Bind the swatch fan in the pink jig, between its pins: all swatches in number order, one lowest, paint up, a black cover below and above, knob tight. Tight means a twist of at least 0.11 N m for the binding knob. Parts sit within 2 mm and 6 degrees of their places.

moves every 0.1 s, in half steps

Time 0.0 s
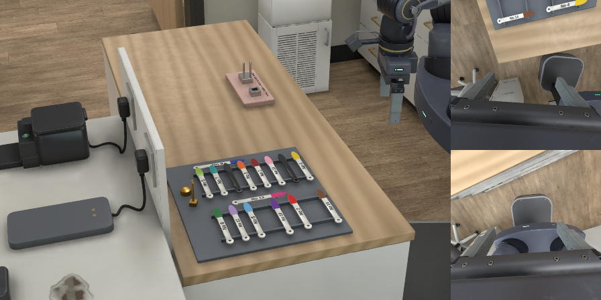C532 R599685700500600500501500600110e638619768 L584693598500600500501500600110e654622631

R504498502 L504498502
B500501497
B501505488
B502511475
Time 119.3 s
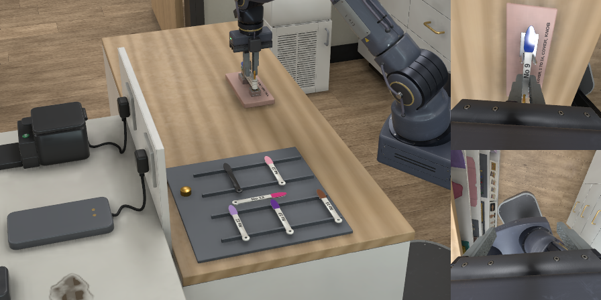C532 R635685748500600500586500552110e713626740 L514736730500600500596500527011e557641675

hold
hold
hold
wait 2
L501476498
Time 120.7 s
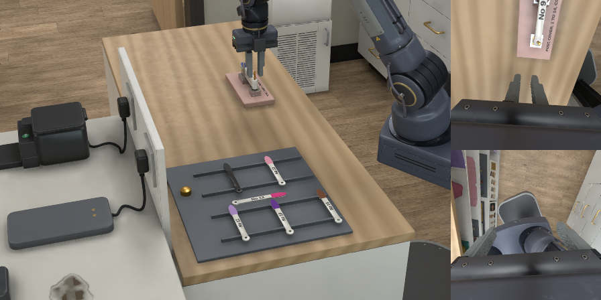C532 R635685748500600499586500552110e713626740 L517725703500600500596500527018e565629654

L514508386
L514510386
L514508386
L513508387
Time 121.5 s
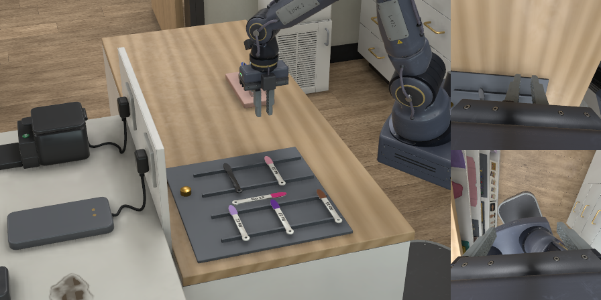C532 R635685748500600500586500552110e713626740 L521729656500600500596500527018e579623632

L514508386
L514510386
L513510387
L511510387
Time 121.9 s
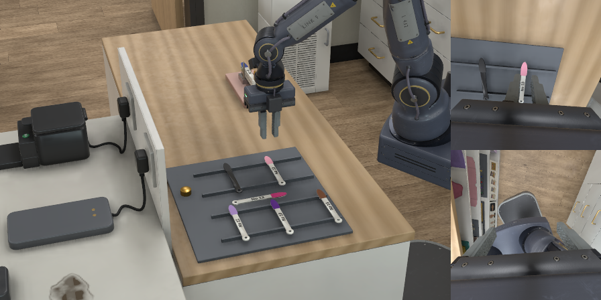C532 R635685748500600500586500552110e713626740 L523731636500600500596500527018e583623628

L511508387
L510508388
L513508387
L511508387
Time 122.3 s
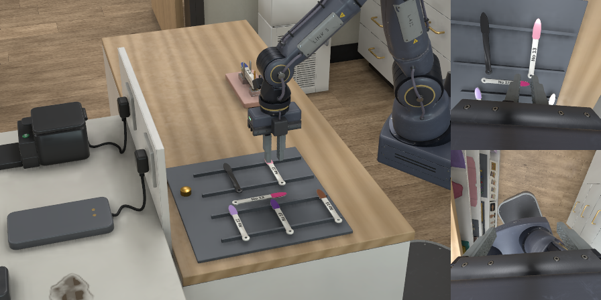C532 R635685748500600500586500552110e713626740 L525733610500600500596500528018e582623627

L512508389
L512510389
L512510389
L513514392
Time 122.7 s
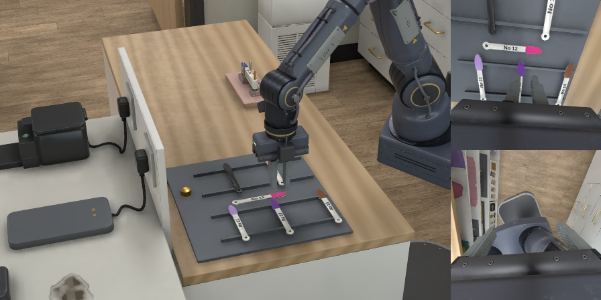C532 R635685748500600500586500552110e713626740 L527736587500600500596500528018e575627624

L510518406
L509528435
L505534464
L503524490
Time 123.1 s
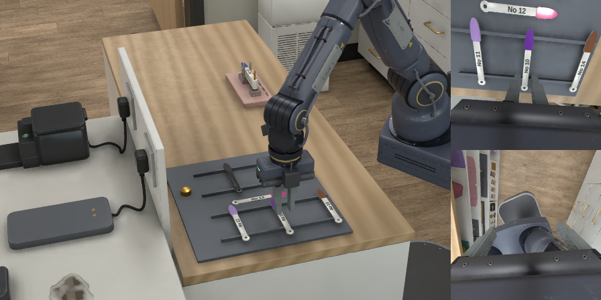C532 R635685748500600500586500552110e713626740 L528740573500600500596500527018e567633619

hold
hold
hold
hold
hold
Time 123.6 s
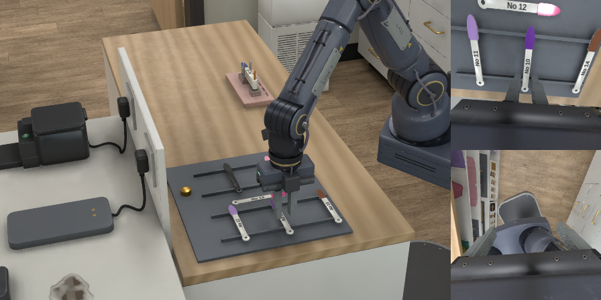C532 R635685748500600500586500552110e713626740 L528742572500600500596500527018e567634619

hold
L501498503
hold
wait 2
L502510501500502500500
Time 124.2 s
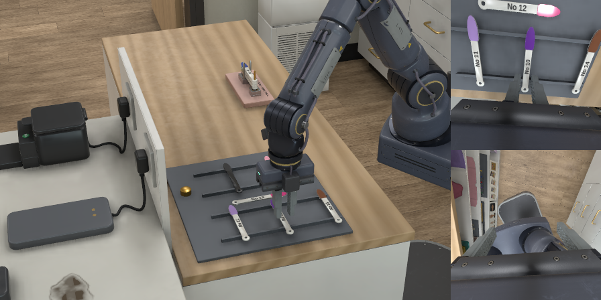C532 R635685748500600500586500552110e713626740 L528742573500600500596500527018e567634619

L504522502
L504526502
L502522501
hold
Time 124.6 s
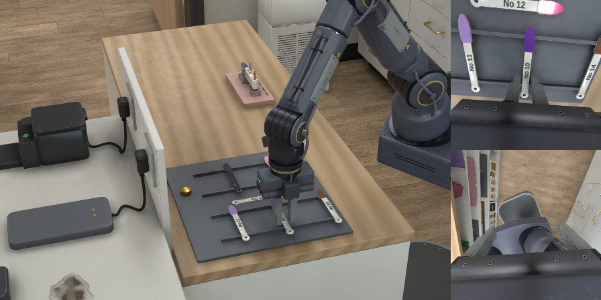C532 R635685748500600500586500552110e713626740 L528748573500600500596500526018e565635618

L502504501
hold
L502498501500500500490
hold
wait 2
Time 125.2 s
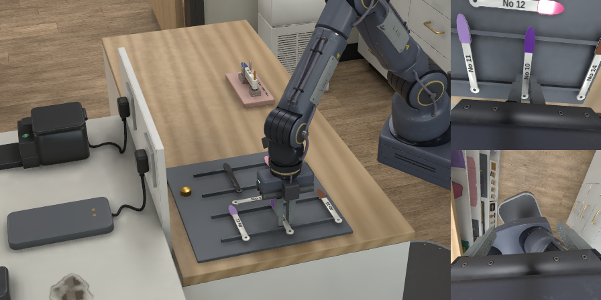C532 R635685748500600500586500552110e713626740 L528748573500600500596500526011e564636618

hold
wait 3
L501476503
L500452513
L497444546
